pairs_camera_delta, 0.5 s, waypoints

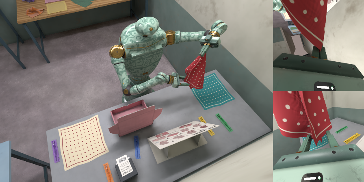R 386 -73 1226, 98 9 17, 2 84 -54, 51. L 397 -224 976, -57 81 -13, 61 31 -73, 2. Base. Camera 2039, 1 -55 -84

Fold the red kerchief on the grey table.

R: position x=+0 y=+0 z=+0 grip=-51 | L: position x=+0 y=+0 z=+0 rotation rx=+0.1 ry=+0.0 rz=+0.0 grip=-1 | base forward=+0 left=+0 turn_left=+0.0
